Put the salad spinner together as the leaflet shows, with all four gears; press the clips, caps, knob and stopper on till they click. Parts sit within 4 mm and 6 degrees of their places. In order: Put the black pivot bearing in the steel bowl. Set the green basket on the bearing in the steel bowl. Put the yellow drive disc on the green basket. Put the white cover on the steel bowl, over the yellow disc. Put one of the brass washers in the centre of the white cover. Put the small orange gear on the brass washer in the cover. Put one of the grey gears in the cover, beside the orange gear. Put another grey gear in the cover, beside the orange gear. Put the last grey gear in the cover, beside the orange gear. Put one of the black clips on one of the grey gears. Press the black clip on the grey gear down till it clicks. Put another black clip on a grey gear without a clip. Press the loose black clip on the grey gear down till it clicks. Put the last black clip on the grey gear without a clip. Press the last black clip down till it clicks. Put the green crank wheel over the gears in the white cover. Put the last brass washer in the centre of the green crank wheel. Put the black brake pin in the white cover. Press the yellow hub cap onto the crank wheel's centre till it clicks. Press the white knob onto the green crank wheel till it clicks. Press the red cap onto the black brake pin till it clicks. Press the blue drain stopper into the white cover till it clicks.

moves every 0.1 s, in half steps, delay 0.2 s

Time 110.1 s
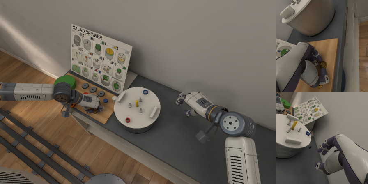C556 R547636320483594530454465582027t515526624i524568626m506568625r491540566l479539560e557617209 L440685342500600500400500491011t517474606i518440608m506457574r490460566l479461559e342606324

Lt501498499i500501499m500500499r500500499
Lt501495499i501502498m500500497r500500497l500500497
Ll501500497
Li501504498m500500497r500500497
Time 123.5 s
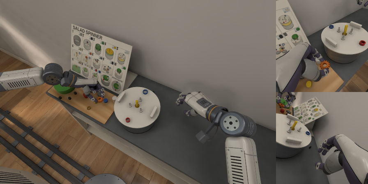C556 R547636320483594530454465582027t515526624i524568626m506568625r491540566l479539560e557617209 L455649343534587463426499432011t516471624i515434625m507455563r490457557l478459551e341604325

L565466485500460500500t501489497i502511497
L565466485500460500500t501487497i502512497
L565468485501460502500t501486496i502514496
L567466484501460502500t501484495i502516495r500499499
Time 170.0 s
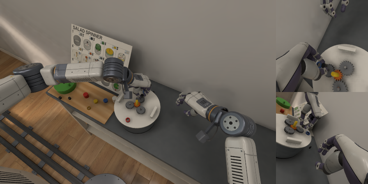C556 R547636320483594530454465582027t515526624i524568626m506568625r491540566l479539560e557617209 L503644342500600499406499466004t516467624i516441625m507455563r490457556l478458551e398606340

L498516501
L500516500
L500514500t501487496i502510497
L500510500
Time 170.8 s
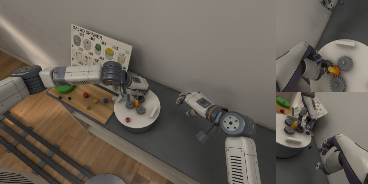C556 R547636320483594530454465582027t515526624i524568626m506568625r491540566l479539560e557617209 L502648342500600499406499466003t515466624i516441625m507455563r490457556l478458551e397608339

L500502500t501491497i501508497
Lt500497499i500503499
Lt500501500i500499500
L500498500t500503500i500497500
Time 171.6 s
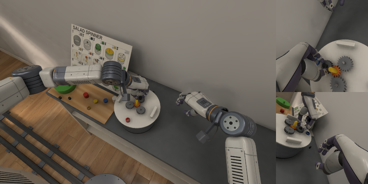C556 R547636320483594530454465582027t515526624i524568626m506568625r491540566l479539560e557617209 L503646343500600499406499466010t515471624i516436625m507455563r490457556l478458551e398607340

L528500509t500501500m500500506r501503505l501502505
Lm500502504r500501506l501501503
L501500502m500500505l501502503
L498498501m499500505r500499503l501501503
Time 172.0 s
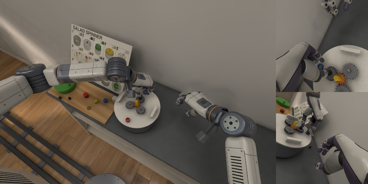C556 R547637320483594530454465582027t515526624i524568626m506568625r491540566l479539560e557617209 L508645344500600500406500466011t515471624i515434625m507457569r490460562l478460556e402606340

Lr500500502
Lr500500502l500500502
Lm500500501
L500506500
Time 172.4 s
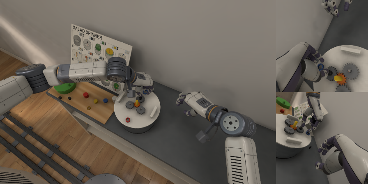C556 R547636320483594530454465582027t515526624i524568626m506568625r491540566l479539560e557617209 L507644344500600500406500466011t515472624i515434625m506457574r490460565l479461559e402606340

L500510500
L500514500
L502514499
L500520500
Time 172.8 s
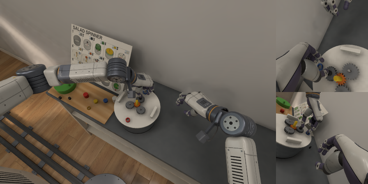C556 R547636320483594530454465582027t515526624i524568626m506568625r491540566l479539560e557617209 L508646344500600500406500466012t515472624i515434625m506457574r490460566l479461559e402606339

L500526500
L499530503
L499534503t501501501
hold
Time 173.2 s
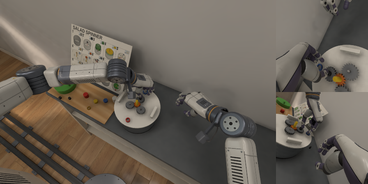C556 R547636320483594530453465581027t515526624i524568626m506568625r491540566l479539560e557617209 L508646344501600500406501466012t514472624i515434625m506457574r490460566l479461559e403607339

L497532502
L498516504
L497498502
L485492497t501502502e481492507
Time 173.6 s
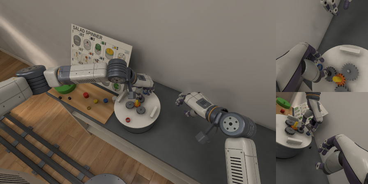C556 R547636320483594530454465581027t515526624i524568626m506568625r491540566l479539560e557617209 L508646344500600500406500466011t515471624i515434625m506457574r490460566l479461559e403607339

L472492491
L471500489t500501500
L481512490t500499499
L494520497
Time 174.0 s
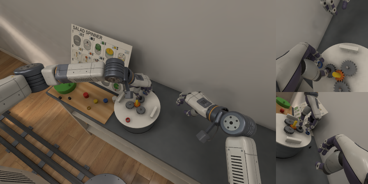C556 R547636320483594530454465582027t515526624i524568626m506568625r491540566l479539560e557617209 L504645343500600500406500466013t515473625i515434625m506457574r490460566l479461559e398606340

L500522500
L501514502
hold
hold
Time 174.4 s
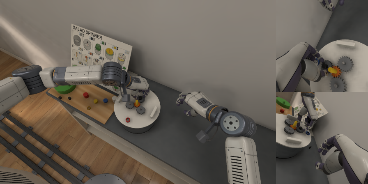C556 R547637321483594530454465582027t515526624i524568626m506568625r491540566l479539560e557617209 L503649343500600500406500466012t515472624i515434625m506457574r490460566l479461559e397608339

hold
hold
Lt500495500i500504500
hold
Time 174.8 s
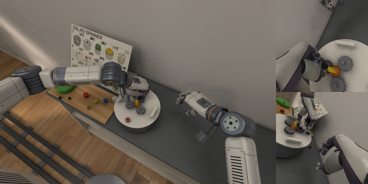C556 R547636320483594530454465582027t515526624i524568626m506568625r491540566l479539560e557617209 L503649342500600500406500466012t515472624i515434625m506457574r490460566l479461559e397608339

Lt500495500i500504500
Lt499500500i500505500
hold
Lt500501500i501505500
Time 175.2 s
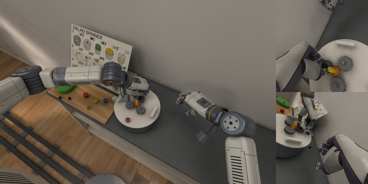C556 R547636320483594530454465582027t515526624i524568626m506568625r491540566l479539560e557617209 L503649342500600500406500466006t515468625i515439625m506457574r490460566l479461559e397608339

Lt500495499i500503499
Lt501490497i501507497m500500498r500500498l500500499
Lt501485496i502511496m500500497r500500497l501500497
Lt501486496i502512496m500500497
Lm500500497r500500497l501499497
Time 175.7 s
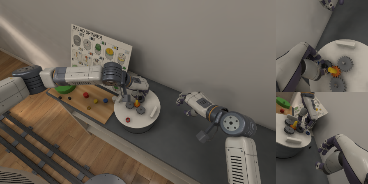C556 R547636320483594530454465582027t515526624i524568626m506568625r491540566l479539560e557617209 L503649342500600500406500466004t515468624i516441625m506457573r490460565l478461559e397608339

Lm500500497r500500497
Lm500500497l500500498
L500496500m500500497r500500497l500500498
L500494500
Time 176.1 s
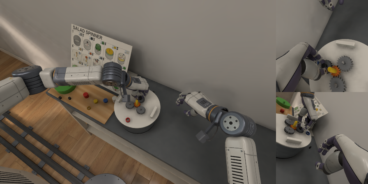C556 R547636320483594530454465582027t515526624i524568626m506568625r491540566l479539560e557617209 L503649342500600500406500466003t515467624i516441625m506456570r490460561l479460555e397608339

L500492500m500500497r500499497l500499498
L500492500
Lm500500497l500499498
Lm500500497r500499499
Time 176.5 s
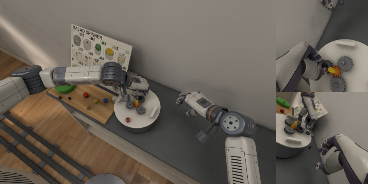C556 R547636321483594530454465582027t515526624i524568626m506568625r491540566l479539560e557617209 L503648342500600500406500466004t515467624i516441625m506456566r490459558l479460553e397607340

hold
Lm500499498r499499499l500499499
Lt501490497i502509497m500499499
L500504500t500497499i500503499m500500501r501500500l500500501
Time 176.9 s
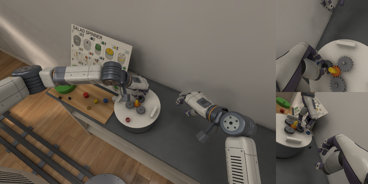C556 R547636320483594530454465582027t515526624i524568626m506568625r491540566l479539560e557617209 L503648342500600500406500466004t515467624i516441625m506455563r490458556l478458551e397607340

L500508500t500501500i500499500r501501501l500501501
Lt500503500i499497500
Lt500505500i500495500
Lt500505500i499494500m500499503r499501502l500500502
Lt500502500m500500505r499499504l500501503
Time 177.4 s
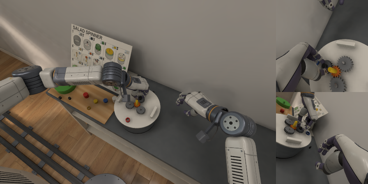C556 R547636320483594530454465582027t515526624i524568626m506568625r491540566l479539560e557617209 L503649342500600500406500466008t515470625i516439625m506456564r491459557l478459552e397608339

Lm500501504r499500505
Lm500502505l501502504e501512495
Lm500501504r500500502e504538479
Lm500501503r500500502l501501503e509558464
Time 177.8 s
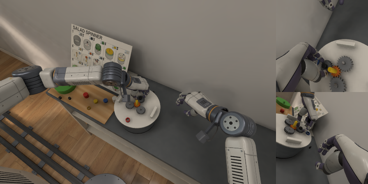C556 R547636320483594530454465582027t515526624i524568626m506568625r491540566l479539560e557617209 L503649342500600500406500466013t515473625i515433626m506456568r490459562l478460555e397608339

Lm500500502r500500502e513564455
Lm500500502r500500502l501500502e519562452
Lm500499502e521560449
Lr500501501e526556445
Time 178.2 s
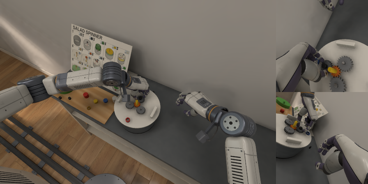C556 R547636320483594530454465582027t515526624i524568626m506568625r491540566l479539560e557617209 L503649342500600500406500466012t515473625i515433626m507458572r490459564l479462558e400620331

Lr500501501e528552444
Le523536459
hold
hold
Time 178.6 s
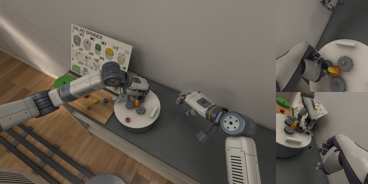C556 R547636320483594530454465582027t515526624i524568626m506568625r491540566l479539560e557617209 L503649343500600500406500466013t515473625i515433626m507457574r490460566l479462559e404630321

hold
L500484500t500507500i500493500
L496466500
L477458504i500495500
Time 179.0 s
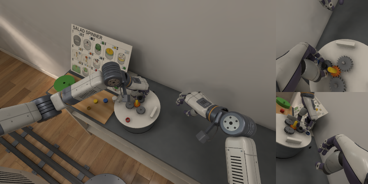C556 R547636320483594530454465582027t515526624i524568626m506568625r491540566l479539560e557617209 L502649343500600500406500466013t515473625i515433626m507457574r490460566l479461559e405631321

L449464511500496500500
L418482518500494500500
L396502521500494500500
L389512523498492501500
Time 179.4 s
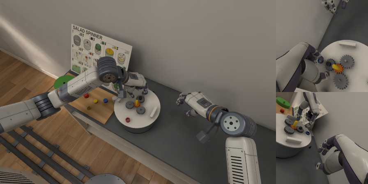C556 R547636320483594530454465582027t515526624i524568626m506568625r491540566l479539560e557617209 L496641344500600501407501464023t515479625i515427626m507457574r490460566l479461559e398630323

L387512524498492501500
L389512523500492500500
L389512523500492500500
L389512523498492501500
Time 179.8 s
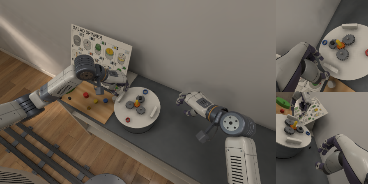C556 R547636320483594530454465582027t515526624i524568626m506568625r491540566l479539560e557617209 L474643348500600500409500459023t515480625i515427626m507457574r490460566l479461559e377631321

L389512523498494501500
L387514524501494502500
L389516523500492500500
L389522523500492500500
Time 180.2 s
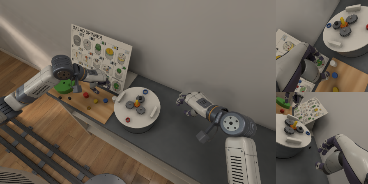C556 R547636320483594530454465582027t515526624i524568626m506568625r491540566l479539560e557617209 L451645353501600500411501455023t515480625i515427626m507457574r490460566l479461559e355627315

L393528523498492501500e410464453
L393536523499492503500
L395544522500492500500
L398550520500492500500
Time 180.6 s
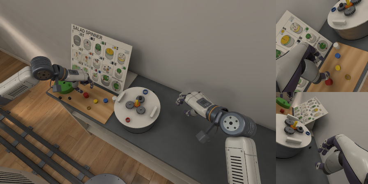C556 R547636320483594530454465582027t515526624i524568626m506568625r491540566l479539560e557617209 L429650358500600500413500450023t515480625i515427626m507457574r490460566l479461559e336619306

L401556521500492500500
L404560521501492502500e460478451
L412560519501492502500e472490456
L442558511
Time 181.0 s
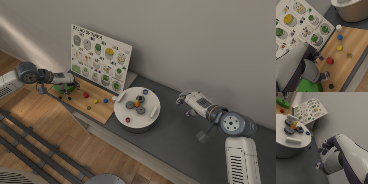C556 R547636320483594530454465582027t515526624i524568626m506568625r491540566l479539560e557617209 L408661362500600500416500446023t515480625i515427626m507457574r490460566l479461559e324612296

L472550504
L494532501
hold
hold
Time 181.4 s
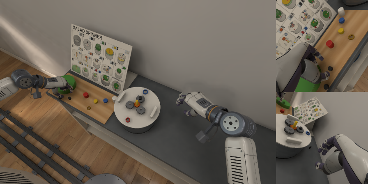C556 R547636320483594530454465582027t515526624i524568626m506568625r491540566l479539560e557617209 L398671364500600500418500443023t515480625i515427626m507457574r490460566l479461559e323614292

hold
L500520500t500494500i500506500
L499540503
L499542503t500494500i500506500
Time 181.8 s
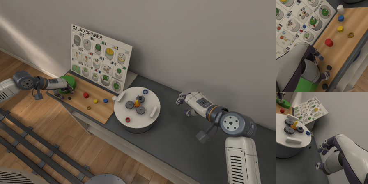C556 R547636320483594530454465582027t515526624i524568626m506568625r491540566l479539560e557617209 L398672364500600500418500443023t515479625i515427626m507457574r490460566l479461559e323614291

L501532502t500495500i500506500
Lt500495500i500506500
L500506500t500495500i501506500
L499502498t500496500i501506500
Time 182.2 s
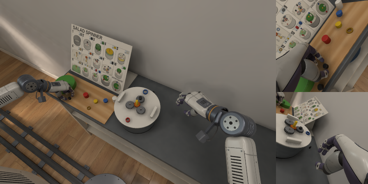C556 R547636321483594530454466582027t515526624i524568626m506568625r491540566l479539560e557617209 L398680364500600500418500443011t515472625i515435626m507457574r490460566l479461559e325617291

Lt500495500i501506500
Lt500495500i501507500
Lt500495499i501506498
Lt501491497i502510496m500500498r500500497l500499498
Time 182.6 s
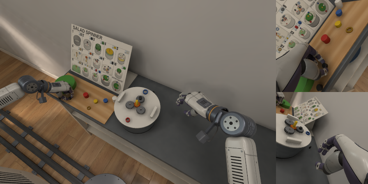C556 R547636320483594530454465582027t515526624i524568626m506568625r491540566l479539560e557617209 L398680364500600501418500443005t515468625i516440627m507457574r490460566l479461559e325617291

Lt501486495i502514494m500500497l500500497
Lm500500497r500500497l501500497
L500494500t502485495i502514495m500500497r500500497l501499497
L500480500t501486496m500500497r500500497l501499497
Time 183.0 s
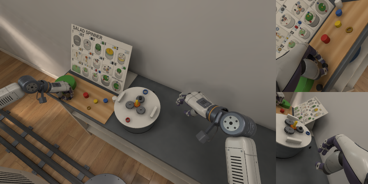C556 R547636320483594530454465582027t515526624i524568626m506568625r491540566l479539560e557617209 L398680364500600500418500443003t515467625i516442626m507457572r490460563l479461557e325617291

L517464497500498500500m500500497r500500497
L545454490m500500497r500499497l500500498
L574450480500498500500
L594450475500498500500t502486496m500500497r500499498l500499498
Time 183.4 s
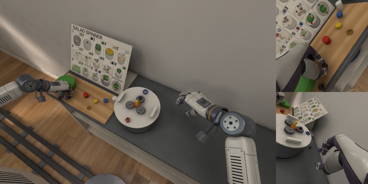C556 R547636320483594530454465582027t515526624i524568626m506568625r491540566l479539560e557617209 L400675364500600500418500443003t515467625i516442626m507457568r490460560l479460554e325616292

L604454472
L606456471500498500500
L606456471500496500500m500499498r500499498l500499499
L606456471e585552531
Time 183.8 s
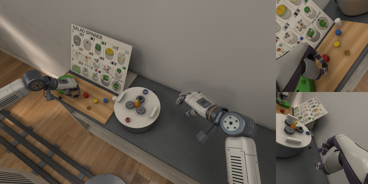C556 R547636320483594530454466582027t515526624i524568626m506568625r491540566l479539560e557617209 L419666359500600500419500442003t515467625i516442626m507456565r490459558l479459552e334624298

L608456472499498498500
L607460470499498498500
L607460470500498500500
L606460471500498500500
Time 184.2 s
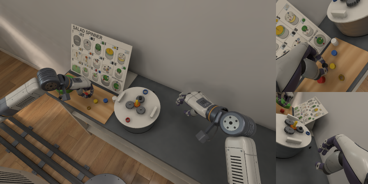C556 R547636320483594530454466582027t515526624i524568626m506568625r491540566l479539560e557617209 L440657353500600500420500440003t515467625i516442626m507455563r490458556l478458551e352633305

L606458471500498500500
L606458471500496500500
L607458470
L607460470500498500500
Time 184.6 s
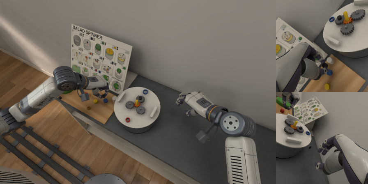C556 R547636320483594530454466582027t515526624i524568626m506568625r491540566l479539560e557617209 L462649347500600500421500438003t515467625i516442626m507455563r490458556l478458551e375638311

L607460470500498500500t503486496r499499500
L606460471
L590476476500498500500e582474522
L555506484e535482517
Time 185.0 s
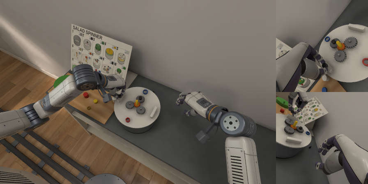C556 R547636320483594530454466582027t515526624i524568626m506568625r491540566l479539560e557617209 L483640341500600500423500437003t516467625i516442626m507455563r490458556l478458551e398636315

L524522493e506494506
L506518499
hold
hold
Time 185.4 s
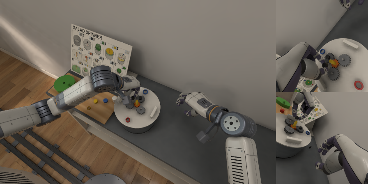C556 R547636320483594530454465582027t515526624i524568626m506568625r491540566l479539560e557617209 L494641338500600500423500436003t516467625i516442626m507455563r490457556l478458551e403634317

hold
L492504493
L482508489
L477512488501500502500
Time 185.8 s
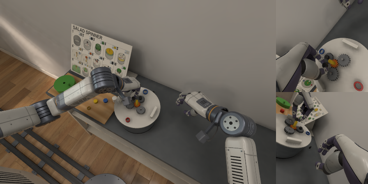C556 R547636320483594530454465582027t515526624i524568626m506568625r491540566l479539560e557617209 L494641338500600500423500436003t516467625i516442626m507455563r490457556l478458551e402634317

L480516489
L489518493
L496518498
L500516500
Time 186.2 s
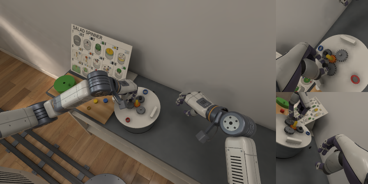C556 R547636320483594530454465582027t515526624i524568626m506568625r491540566l479539560e557617209 L490644336499600500423500436003t516467625i516442626m507455563r490457556l478458551e398636315

L500514500
L500512500
L500510500
Lt501485495i502513496
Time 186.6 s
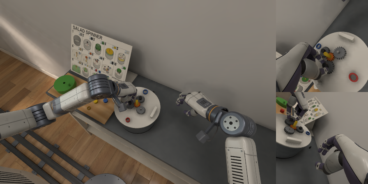C556 R547636320483594530454465582027t515526624i524568626m506568625r491540566l479539560e557617209 L489647336499600500423499436003t516467625i516442626m507455563r490457556l478458551e397637314

hold
hold
L500502500t500493498i500507498
Lt500501500i500501500
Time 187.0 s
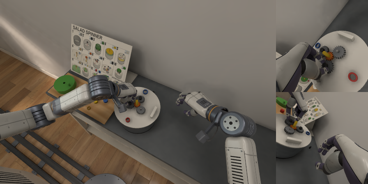C556 R547636320483594530454465582027t515526624i524568626m506568625r491540566l479539560e557617209 L489648336499600500423499436003t516466625i517441626m507455563r490457556l478458551e397637314

Lt500503500i500498499
Lt500504500i500496499
L500486500t500506500i499493500m500500502r500501502l500501501
L504472502t500504500i499494500m500503504r500501504l501503503
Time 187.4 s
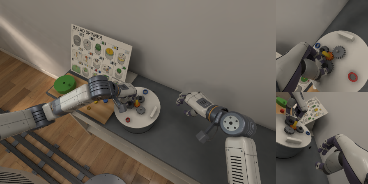C556 R547636320483594530454465582027t515526624i524568626m506568625r491540566l479539560e557617209 L489648336499600500423500436007t516469625i516440626m507455563r490457556l478458551e397637314

L518474511t499501500i499497500m500501507l500502505
L530488520499500498500m500500504r500501506
L525498515m500500503l500500502
L511500507i500501500m499500502r500501505l501500502
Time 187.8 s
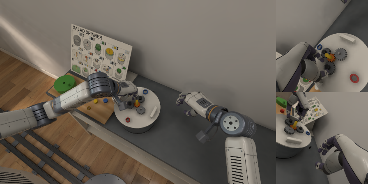C556 R547636320483594530454465582027t515526624i524568626m506568625r491540566l479539560e557617209 L491644337499600500423500436013t515473625i515434625m507457569r490459560l478461555e401635316

Lr500500502
Lm500500502r500500502l501500502
Lm500500502l500500502
L500504500m500500502
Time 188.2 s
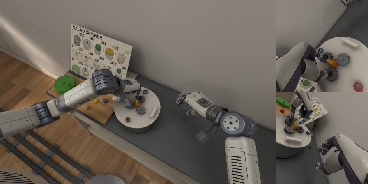C556 R547636320483594530454465582027t515526624i524568626m506568625r491540566l479539560e557617209 L494644338500600500423500436012t515473625i515434626m506457571r490460565l479461557e402635316

L500508500m500499502
L500512500
L498514501
L498516501
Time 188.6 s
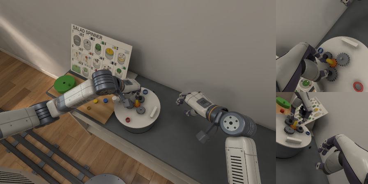C556 R547636320483594530454465582027t515526624i524568626m506568625r491540566l479539560e557617209 L494645338500600500423500436012t515473625i515434626m506457573r490460566l478461559e402635316

L498522501
L499528503
L499532503
L499534503
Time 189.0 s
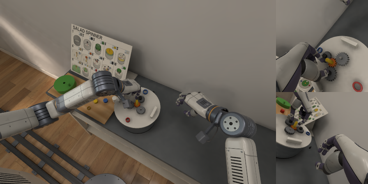C556 R547636320483594530454465581027t515526624i524568626m506568625r491540566l479539560e557617209 L494646338501600500423500436012t515472624i515434626m506457574r490460566l478461559e401635315

L499534503
L500524504
L500504504
L493494500
